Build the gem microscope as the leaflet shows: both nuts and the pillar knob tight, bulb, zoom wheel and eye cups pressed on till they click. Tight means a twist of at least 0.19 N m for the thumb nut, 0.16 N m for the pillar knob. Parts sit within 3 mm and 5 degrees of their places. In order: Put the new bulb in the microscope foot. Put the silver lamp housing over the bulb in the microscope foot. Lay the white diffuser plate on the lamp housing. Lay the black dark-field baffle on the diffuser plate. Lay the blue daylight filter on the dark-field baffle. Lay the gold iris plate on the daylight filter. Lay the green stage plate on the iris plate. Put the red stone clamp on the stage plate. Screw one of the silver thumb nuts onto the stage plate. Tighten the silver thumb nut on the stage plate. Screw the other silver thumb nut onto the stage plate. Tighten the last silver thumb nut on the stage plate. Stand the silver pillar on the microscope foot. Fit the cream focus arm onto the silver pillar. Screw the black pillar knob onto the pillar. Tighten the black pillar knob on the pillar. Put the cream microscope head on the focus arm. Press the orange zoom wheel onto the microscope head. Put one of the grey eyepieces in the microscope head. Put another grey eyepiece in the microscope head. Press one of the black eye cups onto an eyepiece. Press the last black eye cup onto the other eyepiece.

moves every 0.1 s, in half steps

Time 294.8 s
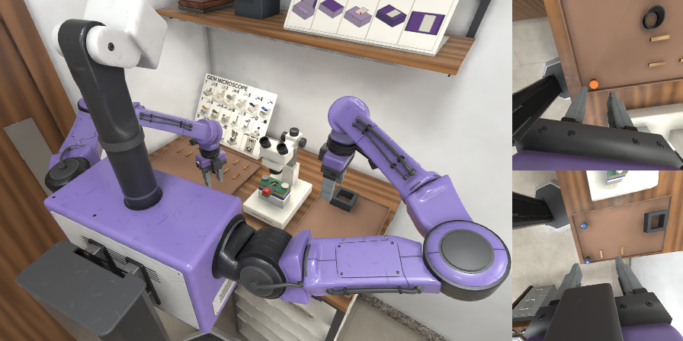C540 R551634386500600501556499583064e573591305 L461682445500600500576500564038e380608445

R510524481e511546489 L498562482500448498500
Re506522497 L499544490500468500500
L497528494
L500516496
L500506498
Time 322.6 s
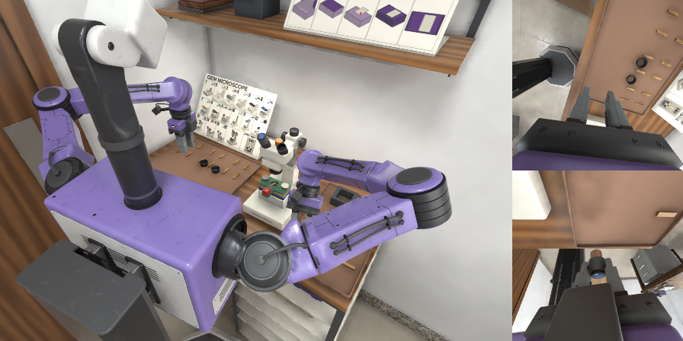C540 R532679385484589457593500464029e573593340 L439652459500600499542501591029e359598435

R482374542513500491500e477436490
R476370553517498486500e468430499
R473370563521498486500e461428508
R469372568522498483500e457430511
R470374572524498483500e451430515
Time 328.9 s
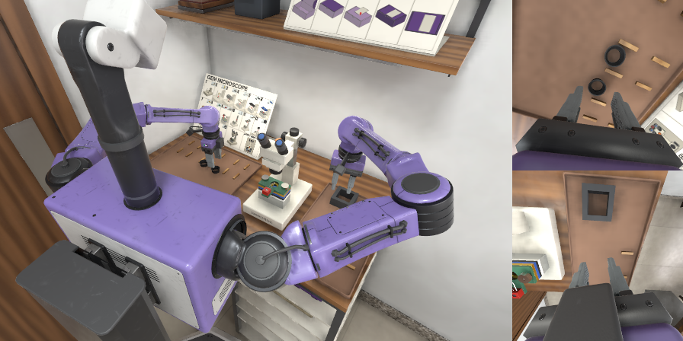C540 R569664420500600499594500465038e574594338 L456691489500600501536499593052e386614447

hold
hold
L500514498
L500530498
L500546498
L500550500e506528499
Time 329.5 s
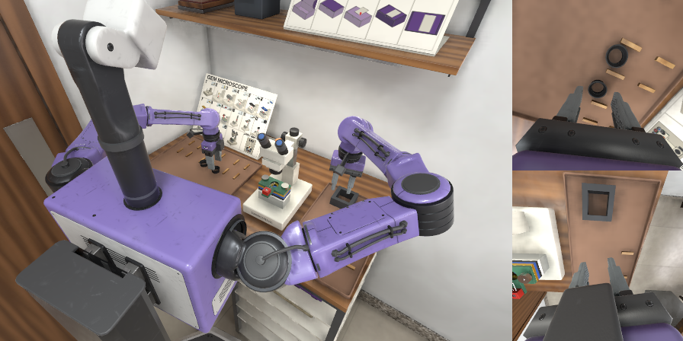C540 R569664420500600500594500465038e574594338 L456694489500600500536500593052e387616447

L500544500
L500536498
L500526500
L500516500
R500500500 L500510500
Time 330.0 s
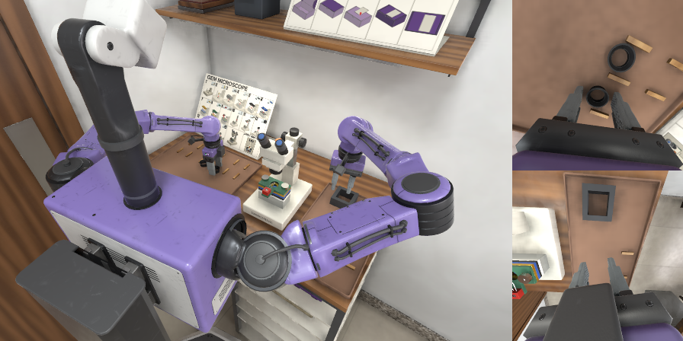C540 R569664420500600500594500465038e574594338 L456702489500600500536500593052e388619447

hold
hold
hold
L500500500500500500460
L500498500500500500460
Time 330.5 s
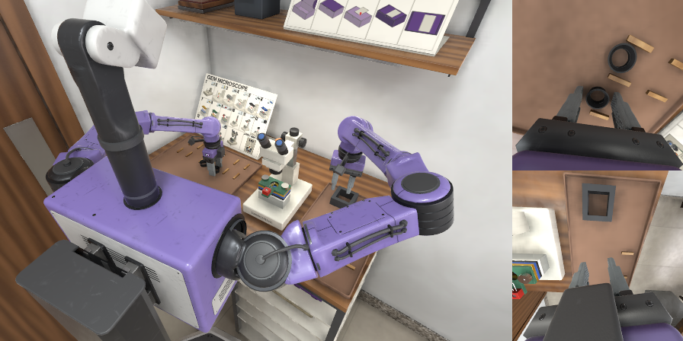C540 R569664420500600500594500465038e574594338 L456702489500600500536499593052e388620447

L500498500500500500460
L500500500500500500490
L500500500500500500490
L498500500500500500490
L498494500
L500486500
L500472500
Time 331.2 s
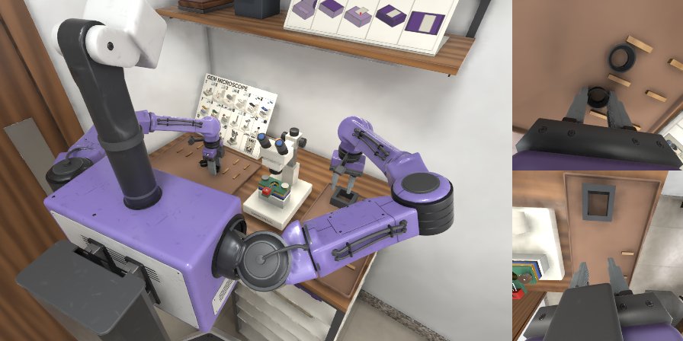C540 R569664420500600500594500465038e574594338 L456701489500600500536499593036e388619447

L500456500
L500448500
L500452498
L500462498
L500474498
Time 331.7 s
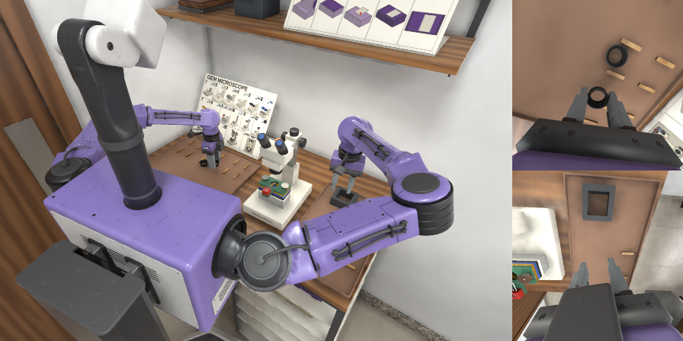C540 R569664420500600500594500465038e574594338 L456694489501600501536499593036e387615447

L500482500
hold
hold
hold
hold
L500476500e494494499
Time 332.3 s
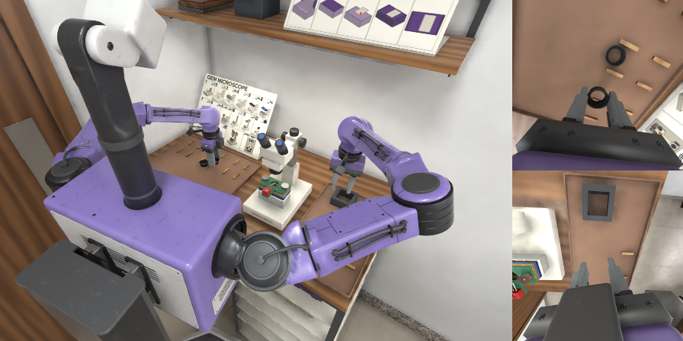C540 R569664420500600500594500465038e574594338 L456691489500600500536499593036e386614447

L502450496e488486497
L510414483502500498500
L518390466506502497500
L530378444508504497500
L537376432510504495500e483438488
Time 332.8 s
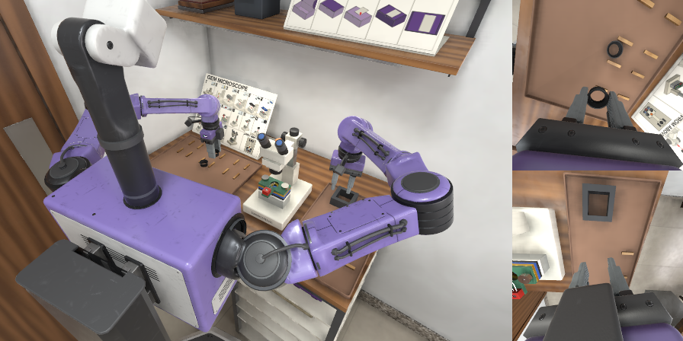C540 R569664420500600500594500465038e574594338 L458675485502600503536496593036e383607446

L540378423510504495500e491440487
L544382421510506495500e496442486
L545382419511506495500e506440485
L549384418511506495500
L553388416513506495500
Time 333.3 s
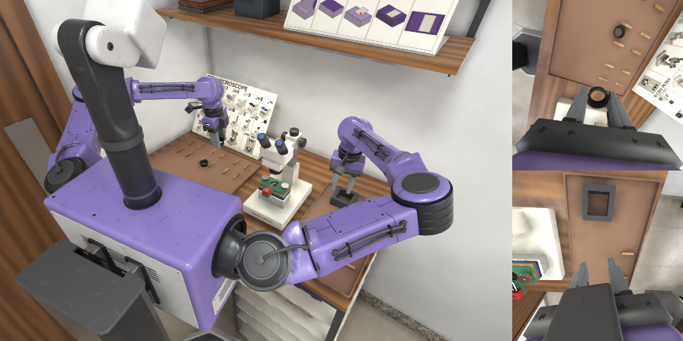C540 R569664420500600500594500465038e574594338 L467652470506599511539487591036e383595443

L557390413513506493500
L563394411513508493500e536436478
L567398410515508492500e542438475
L573406410515508492500e552440474
L577412409517508490500e559440469
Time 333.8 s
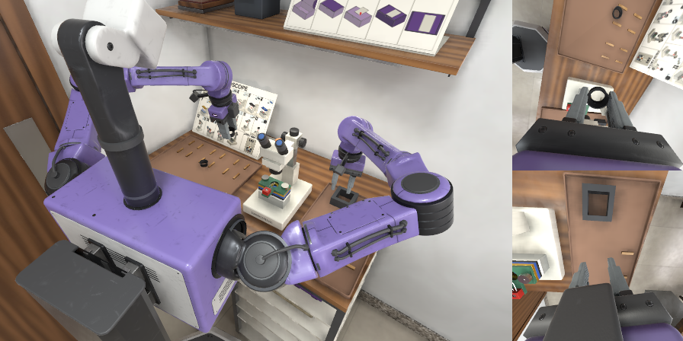C540 R569664420500600500594500465038e574594338 L480631453512597521543476587036e390582439

L584422406519510490500e567442465
L592430405521510490500e574446460
L600444405523510487500e584452457
L606456406523510487500e590460454
L609474410523512487500e593470452
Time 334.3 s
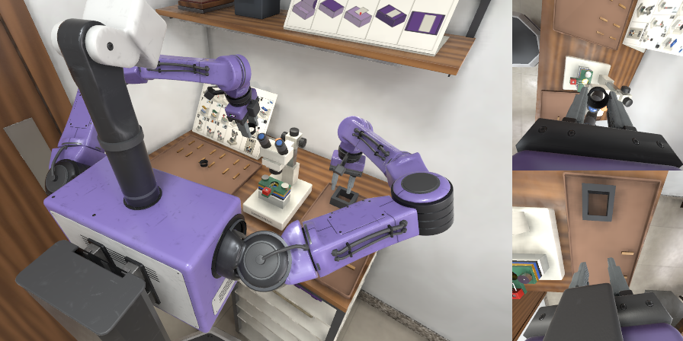C540 R569664420500600500594500465038e574594338 L496618436519593532546463581036e405571431

L608488418521512488500e593480452
L590504438517510488500e578492461
L568514460513506491500e558500476
L540518484
L522516496
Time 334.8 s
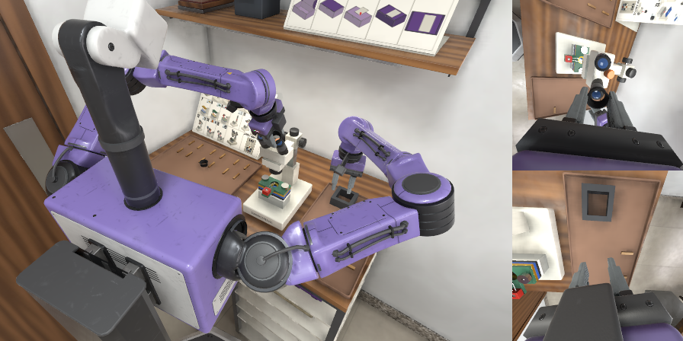C540 R570664420500600500594500465038e574594338 L515617423527587542547450573036e420569424

L508510503
L504506502
hold
hold
hold
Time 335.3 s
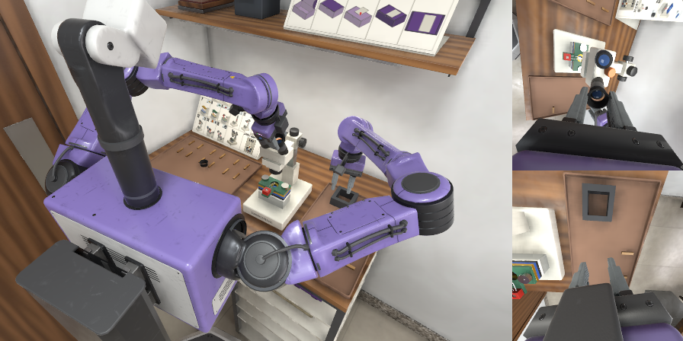C540 R569664420500600500594500465038e574594338 L517619423528586543547449572036e421569424

hold
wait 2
L500502500502502500500
L500504500
L500508500504500502500
L500510502
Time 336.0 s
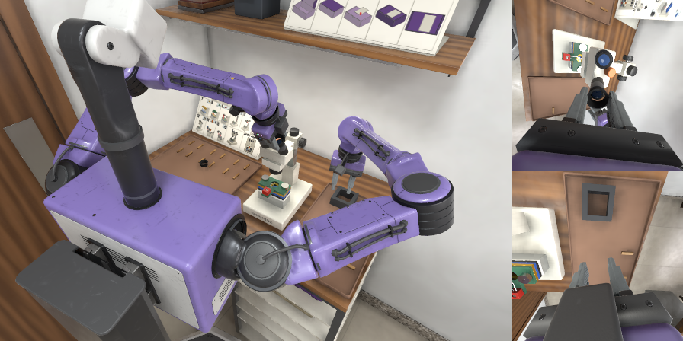C540 R569664420500600500594500465038e574594338 L517619423528586543548449571036e421569424

L502512504
L505512506500500500500
L505514508
L503514510
L503512508
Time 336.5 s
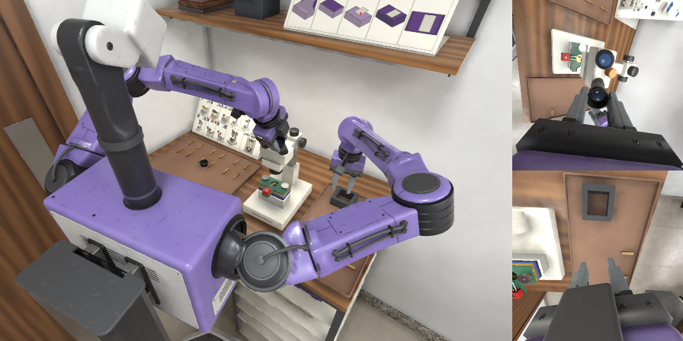C540 R569664420500600500594500465038e574594338 L518621424528586544548448571036e422570424

hold
hold
hold
L500504504
L498500502
L498496500
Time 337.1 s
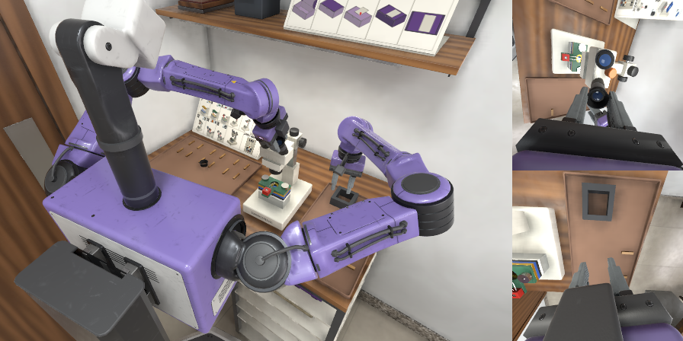C540 R569664420500600500594500465038e574594338 L517621424528585544547448571036e422570424

L496494498
hold
hold
hold
hold
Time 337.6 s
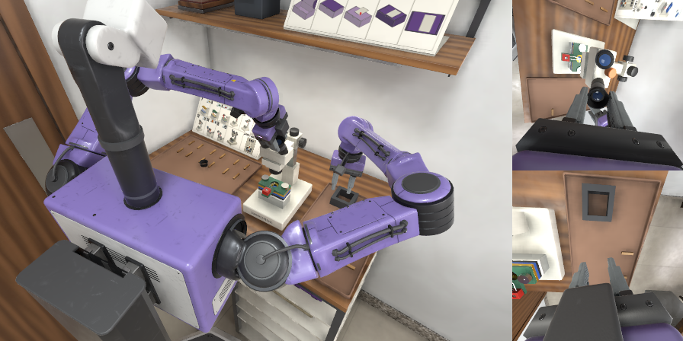C540 R570664420500600500594500465038e574594338 L517620424528586544548448571036e422569424

hold
hold
hold
L498498500
L496498500
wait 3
L498504502
L500506502
L500506504
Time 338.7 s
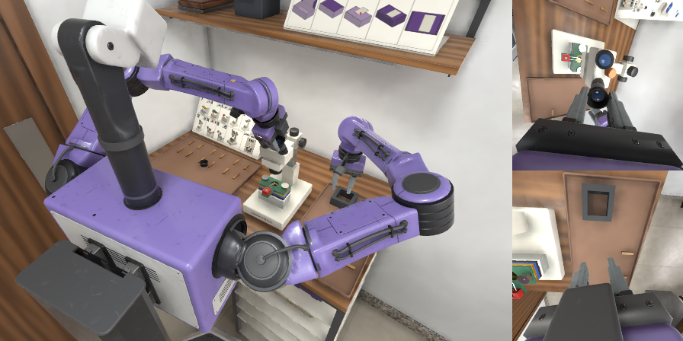C540 R570664420500600500594500465038e574594338 L517621424528586544548448571036e421569424

L500504502
hold
hold
L498502500500500500514
L498502500500500500510
hold
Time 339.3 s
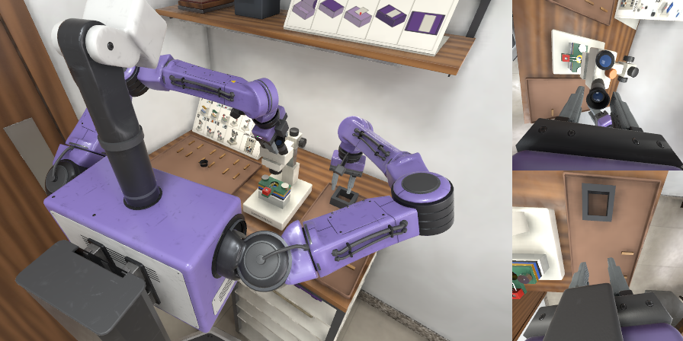C540 R569664420500600500594500465038e574594338 L517621424528586544548448571048e422570424

L500500500
L500494498e500504502
L497486494
L483474492498500500500
L461462494496500502500
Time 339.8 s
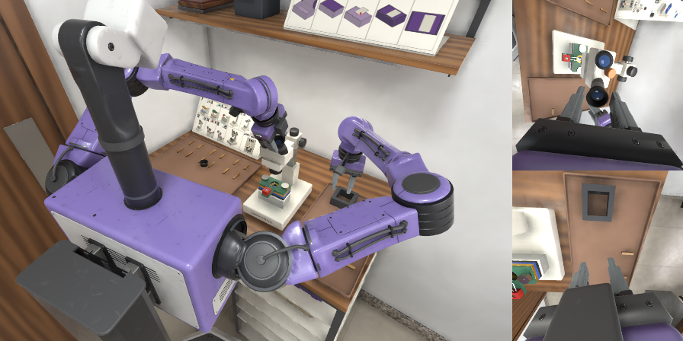C540 R570664420500600500594500465038e574594338 L516619423528586543548449571046e421569424

L433462509492500505500
L405478536487502509500e417502535
L388502560483502512506e401520551
L382522579481502514500e393536556
L383538587481500514500e395546552
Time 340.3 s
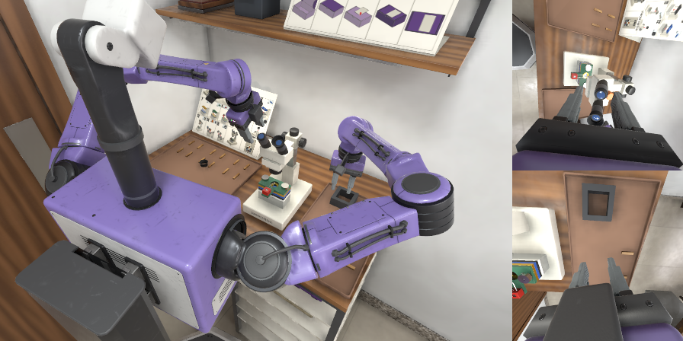C540 R569664420500600500594500465038e574594338 L497617432523591535551458575052e405570430

L389550589481500514500e398552545
L395560588481500514500e406558540
L399566589481502514500e411562536
L405574591483502512500e419564529
L410580594485502512500e428566524
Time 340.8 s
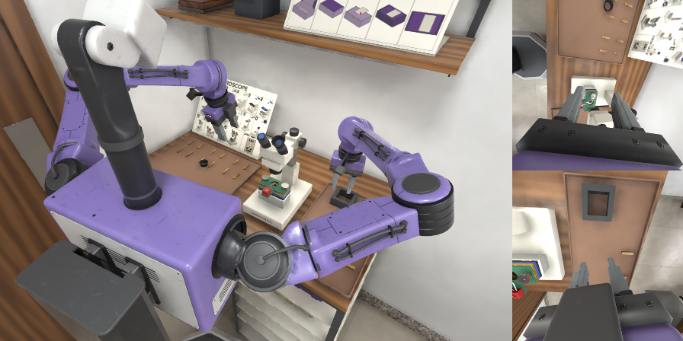C540 R569664420500600500594500465038e574594338 L477629449516596523555472579052e386581438

L416586594485500512500e436566519
L421590591487500511500e445564516
L427594590487500509500e453564513
L431598590489500509500e463562512
L433600590489500509500
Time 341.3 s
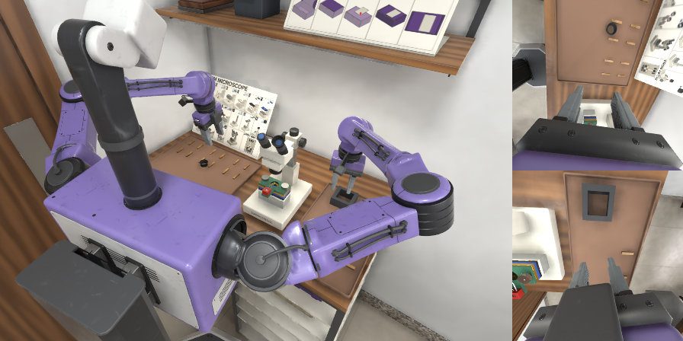C540 R569664420500600500594500465038e574594338 L462647467509599514557483581052e375594441

L437602589489500507500
L441604589489502507500
L443608589491502507500
L447608586491502507500e503556510
L449610586491500507500e515556512
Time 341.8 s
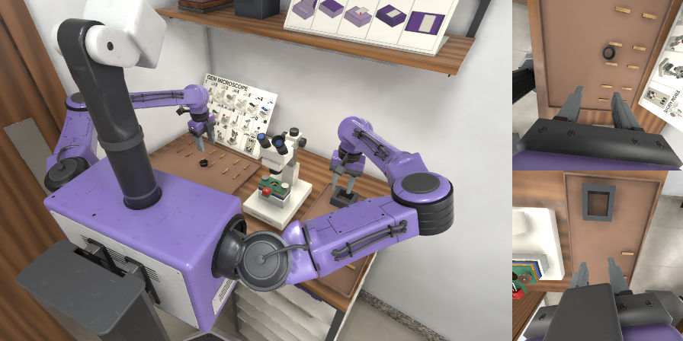C540 R569664420500600500594500465038e574594338 L450668485504600506558493581052e373605443

L451608586491500507500e521558512
L455606583493500507500
L461596571494500505500
L471578551
L483556532498500502500
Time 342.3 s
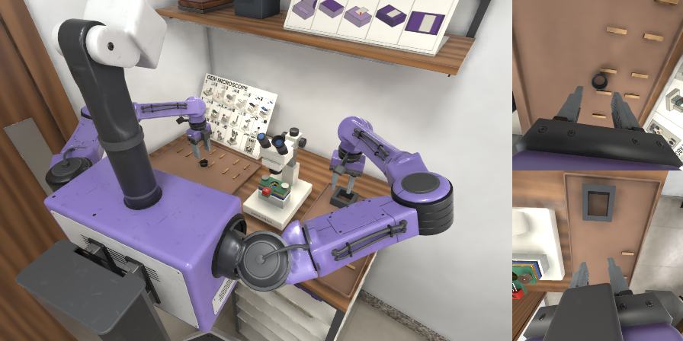C540 R569664420500600500594500465038e574594338 L442687499501600500559499581052e378615446

L492534517
L499520506
hold
hold
hold
hold
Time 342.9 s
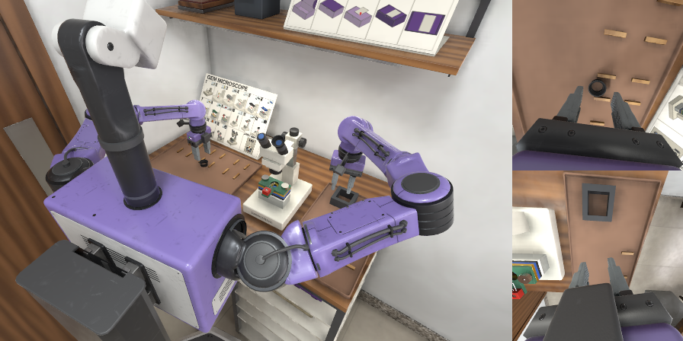C540 R569664420500600500594500465038e574594338 L441691500500600500559500581052e380617446

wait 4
L502514498
L502530498
L502544496
L502550498
L502546498
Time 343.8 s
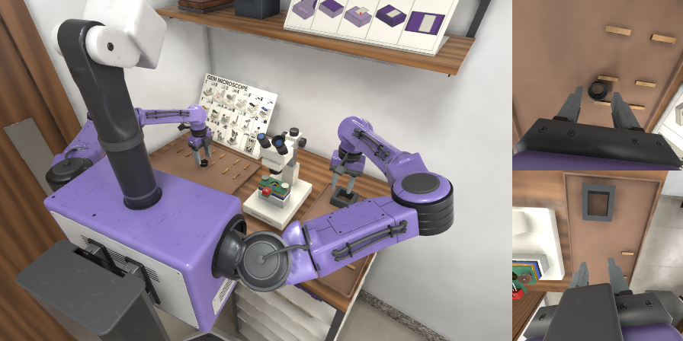C540 R569664420500600500594500465038e574594338 L442696500500600500558500581052e381619446

L502536500
L500526500e504520500
L500516500
hold
hold
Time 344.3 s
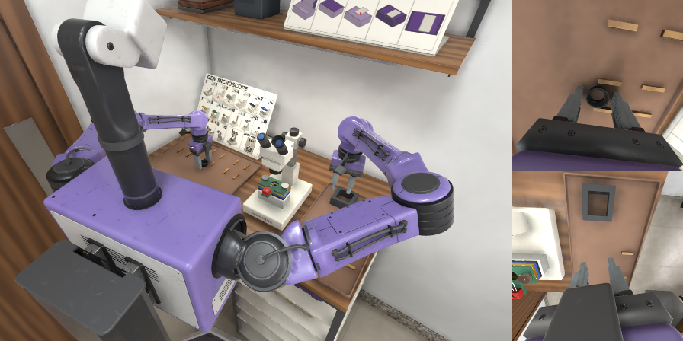C540 R569664420500600500594500465038e574594338 L442702500500600500559500581052e382622446

hold
hold
L500500500500500500460
L500500500500500500460
L500500500500500500462
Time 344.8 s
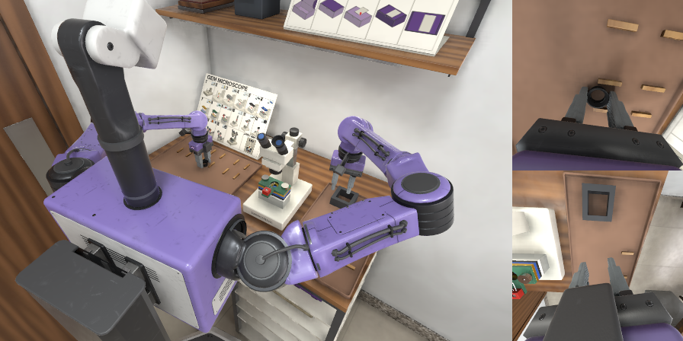C540 R569664420500600500594500465038e574594338 L442702500500600500559500581037e382622446

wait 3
L500496500
L500486500
L500472500
L498456500
L498450500
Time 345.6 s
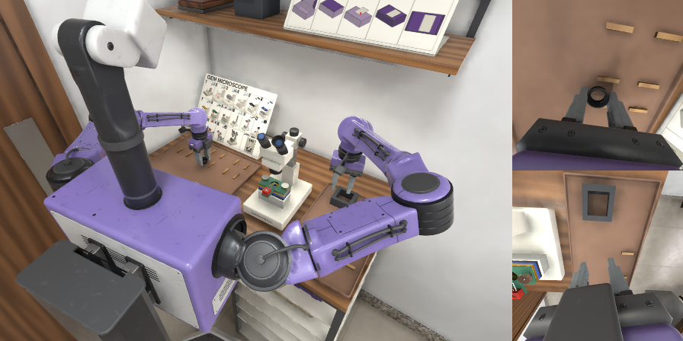C540 R569664420500600500594500465038e574594338 L442698500500600500558500581037e381621446

L498452500
L500462500
L500472500
L500482500
hold
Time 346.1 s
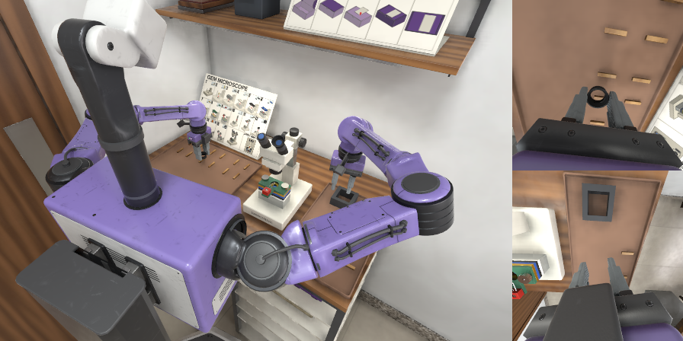C540 R569664420500600500594500465038e574594338 L442691500500600500559500581037e380617446

hold
hold
hold
L505480493502500498500
L514456484
L529426467506500495500e481470496
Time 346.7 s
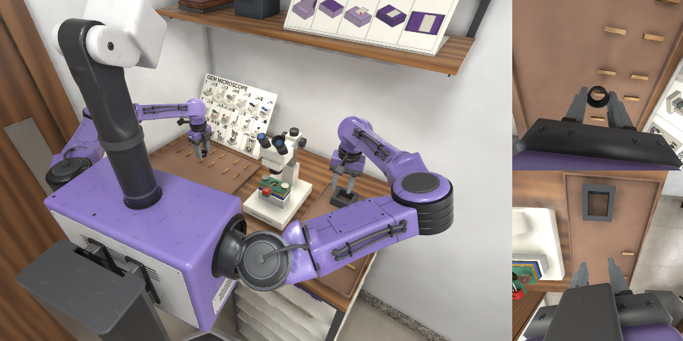C540 R569664420500600500594500465038e574594338 L443687499501600501559498581037e379616446

L541406451507500493500e479460494
L552396438509498493500e479458492
L557390431511498491500
L560392427511498491500
L562392427511500491500
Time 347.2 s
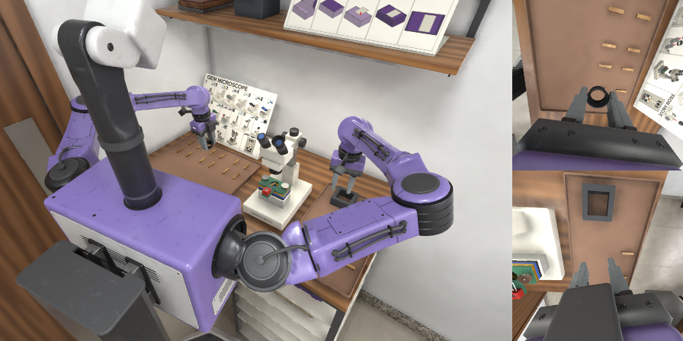C540 R569664420500600500594500465038e574594338 L453667487507599509557489581037e375607444

L564394425511500491500e505452493
L566396422513500491500
L568400420513498491500
L568404418513498491500
L569406416513498489500e529448491
